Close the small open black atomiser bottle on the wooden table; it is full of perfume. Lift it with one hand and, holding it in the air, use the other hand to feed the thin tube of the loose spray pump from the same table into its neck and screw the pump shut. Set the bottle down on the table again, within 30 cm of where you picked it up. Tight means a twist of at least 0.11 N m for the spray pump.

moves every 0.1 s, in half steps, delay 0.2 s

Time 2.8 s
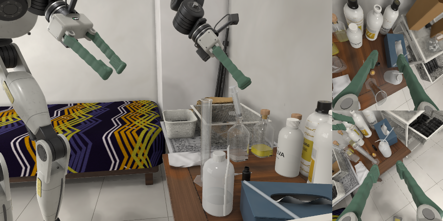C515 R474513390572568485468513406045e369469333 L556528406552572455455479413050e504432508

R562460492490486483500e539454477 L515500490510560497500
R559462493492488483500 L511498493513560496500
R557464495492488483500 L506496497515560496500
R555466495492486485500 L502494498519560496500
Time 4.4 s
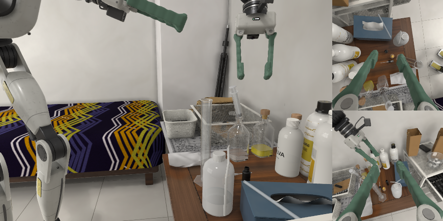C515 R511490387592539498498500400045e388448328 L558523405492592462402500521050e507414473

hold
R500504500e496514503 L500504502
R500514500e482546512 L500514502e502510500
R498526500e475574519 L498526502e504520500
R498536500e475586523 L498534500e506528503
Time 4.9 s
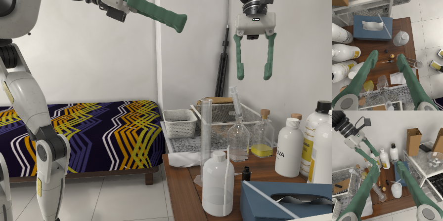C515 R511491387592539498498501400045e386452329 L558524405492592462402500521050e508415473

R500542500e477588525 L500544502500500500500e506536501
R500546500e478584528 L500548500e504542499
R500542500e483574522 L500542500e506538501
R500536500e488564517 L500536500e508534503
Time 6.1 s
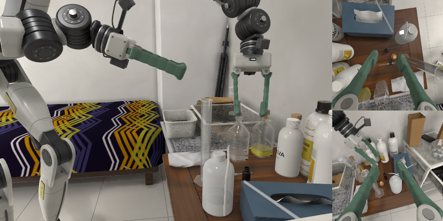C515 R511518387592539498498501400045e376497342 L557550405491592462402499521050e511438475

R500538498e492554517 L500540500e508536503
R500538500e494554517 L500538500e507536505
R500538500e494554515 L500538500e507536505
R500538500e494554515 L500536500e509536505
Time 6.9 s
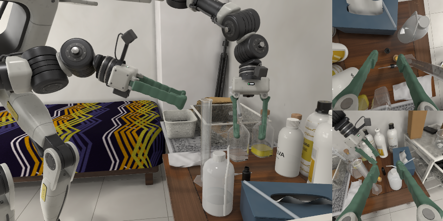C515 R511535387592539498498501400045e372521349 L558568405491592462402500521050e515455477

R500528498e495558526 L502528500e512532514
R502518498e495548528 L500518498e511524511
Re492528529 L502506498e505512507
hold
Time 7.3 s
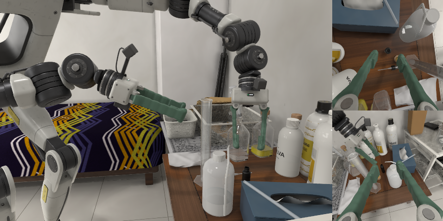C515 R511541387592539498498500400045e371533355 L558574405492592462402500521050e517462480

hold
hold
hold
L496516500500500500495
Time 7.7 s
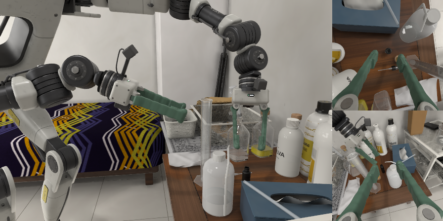C515 R511541387592539498498500400045e370534357 L558574405492592462402500521050e517462480

L492532497498500500490
L491552489
L493564479
R500500500 L493562475
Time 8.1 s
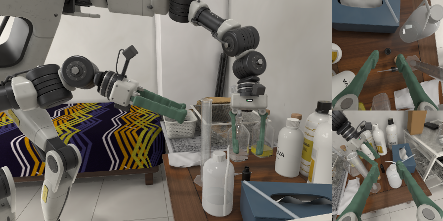C515 R511541387592539498498500400045e370534357 L557580404491592461402500521040e516467477

L495550479
L496532487
L499518494500500498475
L500508496
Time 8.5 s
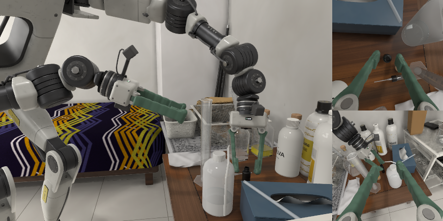C515 R511541387592539498498500400045e370534357 L555592399491592461402500521040e513475469

L500506498
hold
hold
hold
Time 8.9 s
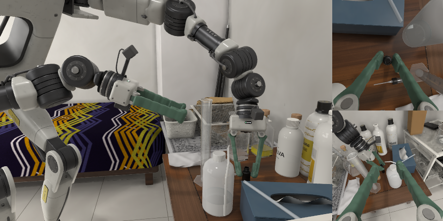C515 R511541387592539498498500400045e370534357 L556592399492592461402500521022e512476468

hold
L500494500500498500490
L500484500
L502462500500500500500
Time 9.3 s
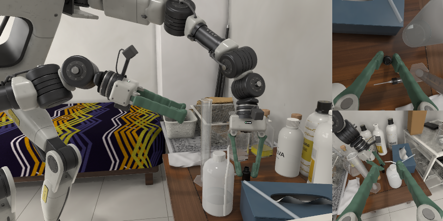C515 R511541387592539498498500400045e370534357 L555592399492592461402500521022e512476469

L504442500
L506424501
L508414501
L510406499
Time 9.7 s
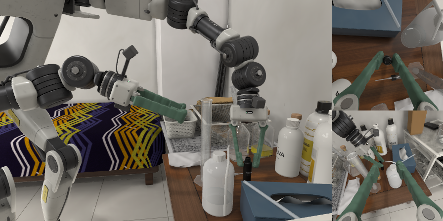C515 R511541387592539498498500400045e370534357 L556580399493592461402501521022e516467474

L508402497
L499404494
L485408490
L468414484500502502500
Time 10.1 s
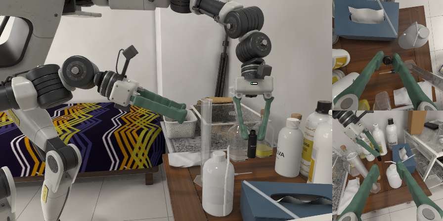C515 R511541387592539498498500400045e370534357 L558559398493592461402501521022e518454480

L454416478
L449420475
L445424475502502502500
L440438476
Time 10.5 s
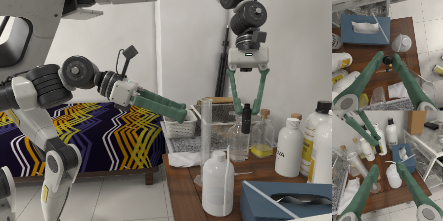C515 R511541387592539498498500400045e370534357 L549540394492592461402501521022e518443485

L438454476500502500500
L436476480
L434494480e500492498
L439508484
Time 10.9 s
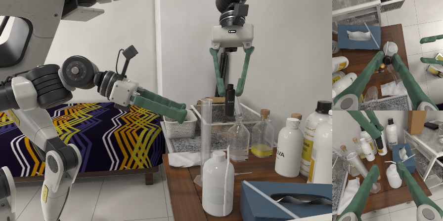C515 R511541387592539498498500400045e370534357 L534530388492592461403501522022e518438486

L447510487500502502500
L463510491
L479506493
L488502497
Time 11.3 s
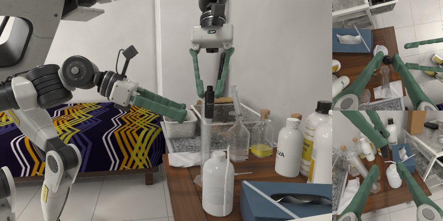C515 R511541387592539498498500400045e370534357 L524532386491592462403500523022e518438486

hold
L500500500
hold
R502500500498500500497
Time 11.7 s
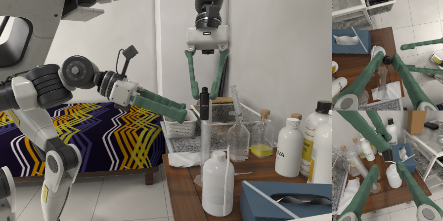C515 R511541387592539498498500400045e370534357 L523532385491592461403500523022e518438485

R512502499
R524502499500500500496
R538502499
R551502498
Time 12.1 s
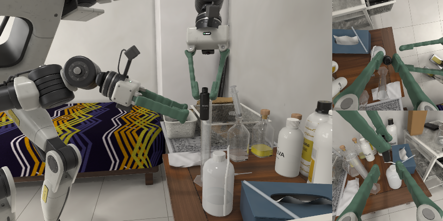C515 R514541387592539498498500400040e372533358 L523532385491592462403500523022e518438485

R546502500
R536500500
R522500499
R512498498 L500500500
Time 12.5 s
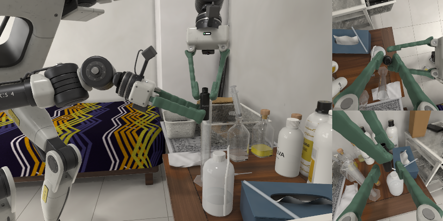C515 R524542387592539498498500400040e380530361 L523532385491592462403500523022e518438485

R504500499
hold
R500500500500500500460
hold
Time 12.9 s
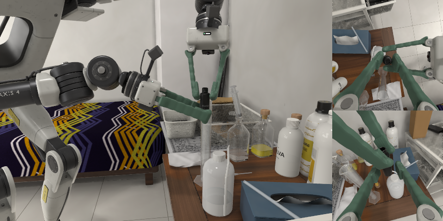C515 R525542387592539498498500400040e382529361 L523532385491592461403500523022e518438485

R502500500
hold
hold
hold
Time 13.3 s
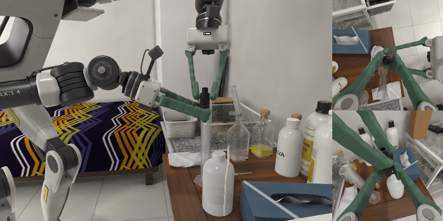C515 R526542387592539498498500400021e382529361 L523532385491592461403500523022e518438485

hold
hold
L500500500500500500514
hold
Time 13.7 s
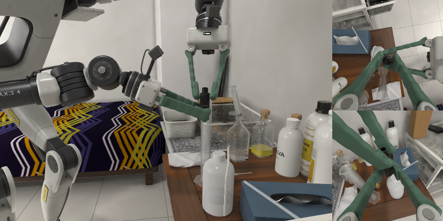C515 R526542387592539498498500400021e382529361 L523532385491592461403500523022e518438485

hold
hold
hold
hold
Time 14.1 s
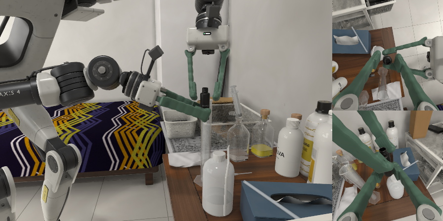C515 R526542387592539498498500400021e382529361 L523532385491592461403500523036e518438485

L500496500
L500488500
L502472502500498500500
L503456506500494502500
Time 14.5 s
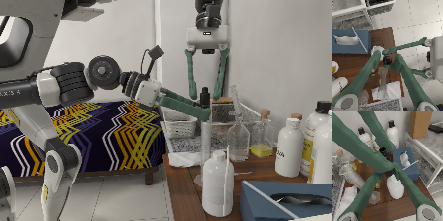C515 R526542387592539498498500400021e382529361 L523531385491592461403500523036e518438485

L510442515504486502500
L520432531505476505500
L531428544507464509496
L537432557509452511500e493462539
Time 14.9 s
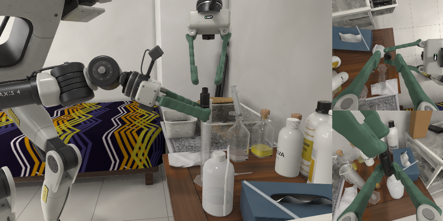C515 R526542386592539498498500400021e382529361 L526517390494592462400497509036e517432490

L541448558511444511500
L542474554510442513500
R500502500 L543512544512442514500
L540550531513442512500
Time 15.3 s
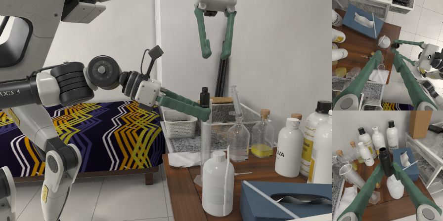C515 R525542387592539498498500400021e382529361 L534508401499594467405489472032e516427497

L538580521513440512500
L536596515511440511500e510542469
L535602512511440511500e506544467
L534604514511440511500e507548459
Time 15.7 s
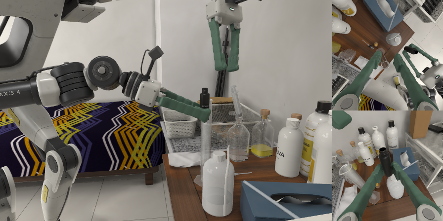C515 R525542387592539498498500400021e382529361 L542523407503597476428485432032e517434493

L534604514511440511500
L537604513511440511500
L533602514511444509500
L526600515509450509500
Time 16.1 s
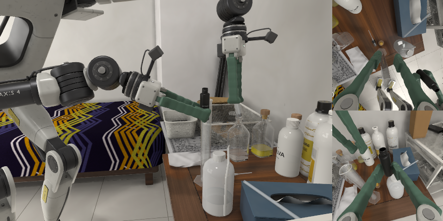C515 R525542387592539498498500400021e382529361 L550546410501599485468487406032e518446483

L520594517507458507500
L512590520505470505500
L503584521502482502500
L497582524502488500500
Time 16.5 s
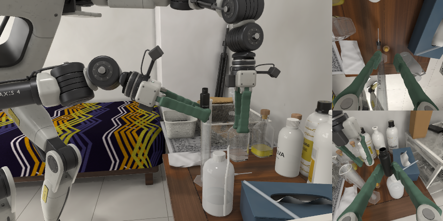C515 R525542387592539498498500400021e382529361 L554570414498600492501492400032e517459474

L495574524500492498500
R500500500 L496566520500496498500
L496550516500496500500
R500500500 L497534510e497514496
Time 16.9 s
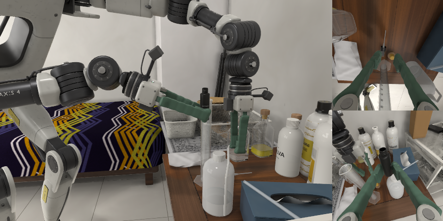C515 R525542387592539498498500400021e382529361 L553585419498600492506492400032e515469474

L499518506
hold
hold
L500500500
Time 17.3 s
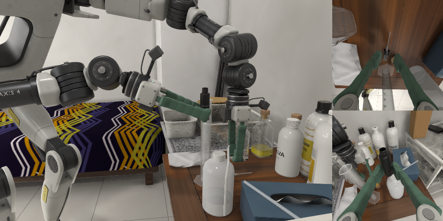C515 R525542387592539498498500400021e382529361 L553589420498600492507492401032e514471473

hold
L500506500500500500496
L498516500
L496532500
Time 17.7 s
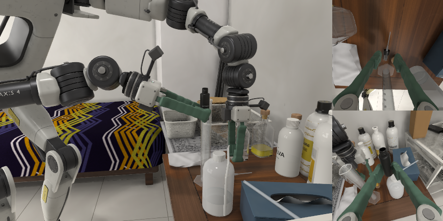C515 R525542386592539498498500400021e382529361 L553589420498600492507492401031e514471473

L496544500500502500500
L496548498
L498544500
L496534500
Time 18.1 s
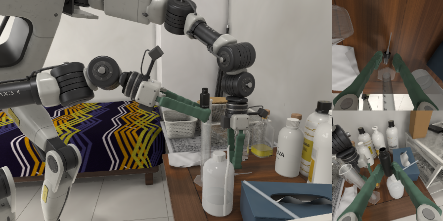C515 R525542386592539498498500400021e382529361 L552598420498600492507492401028e512477470

L492526501
L488516499
L488508499
L492502499500500500484
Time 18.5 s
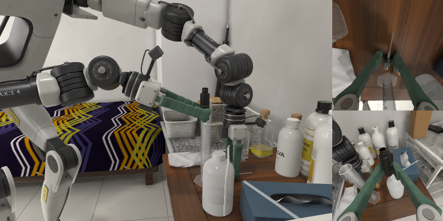C515 R526542386592539498498500400021e382529361 L550604419498600492507492401028e510481468

L494500501
hold
hold
hold
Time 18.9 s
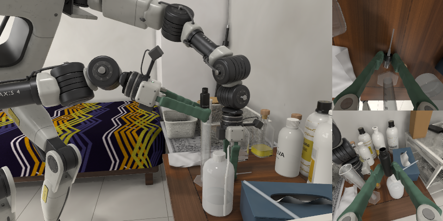C515 R525542386592539498498500400021e382529361 L549604420498600492507492401019e510481469

hold
hold
L502490500500500500490
L504478500
